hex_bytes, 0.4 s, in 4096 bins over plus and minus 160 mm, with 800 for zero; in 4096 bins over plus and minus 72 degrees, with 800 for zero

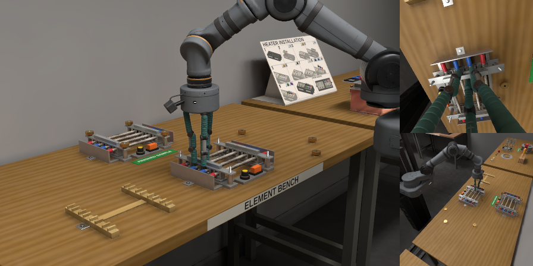R -1 433 1194, 1 100 2, -97 1 25, 24. Base. Camera 487, 0 29 96, 100 1 0

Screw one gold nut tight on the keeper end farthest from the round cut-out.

7FE8007A5800800800C27800800800
